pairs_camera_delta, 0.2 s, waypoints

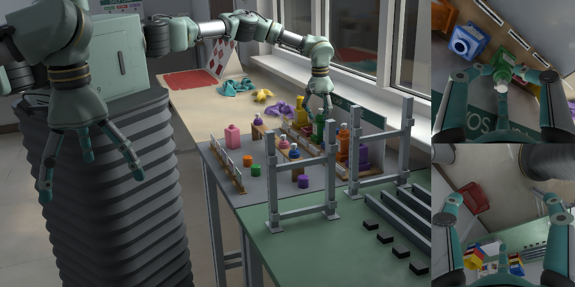R -204 49 700, 9 92 37, 65 -34 68, 142, tips 0 -82 147, 71 41 147, -71 41 147. L 381 -103 1553, 9 93 37, -99 3 16, 42, tips 0 29 146, 25 -14 146, -25 -15 147. Base. Camera 620, -9 -92 -37

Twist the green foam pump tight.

R: position x=+0 y=+0 z=+0 rotation rx=+0.1 ry=+0.0 rz=+0.0 | L: position x=+0 y=+0 z=+0 grip=-7 thumb thumb_x=+0 thumb_y=-4 thumb_z=+0 index index_x=-4 index_y=+2 index_z=+0 middle middle_x=+4 middle_y=+2 middle_z=+0 | base forward=+0 left=+0 turn_left=+0.0
